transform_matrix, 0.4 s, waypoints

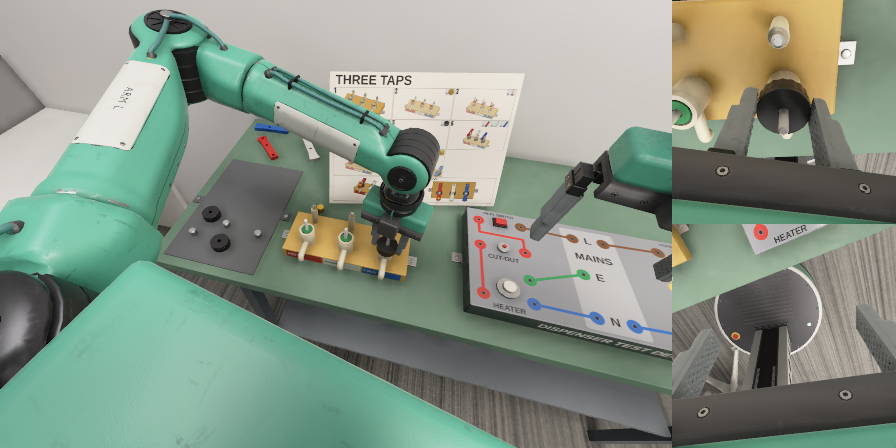R 395 -156 287, 0 0 -100, 0 -100 0, 110. L 452 72 74, 0 1 -100, -5 -100 -1, 41. Base. Head 25 52. Camera 124 31 542, 55 26 -79, 43 -90 0
right matrix: 1.000 -0.001 -0.002 0.395 -0.001 -1.000 0.000 -0.156 -0.002 0.000 -1.000 0.287; gripper: 0.110
left matrix: 0.999 -0.052 0.000 0.452 -0.052 -0.999 0.006 0.072 0.000 -0.006 -1.000 0.074; gripper: 0.041
base: 0.000 0.000 0.000
head: 0.441 0.908

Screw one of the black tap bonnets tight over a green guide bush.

right matrix: 1.000 -0.001 -0.001 0.395 -0.001 -1.000 0.000 -0.156 -0.001 0.000 -1.000 0.288
left matrix: 0.545 -0.838 -0.008 0.450 -0.838 -0.545 0.005 0.073 -0.009 0.005 -1.000 0.074; gripper: 0.036
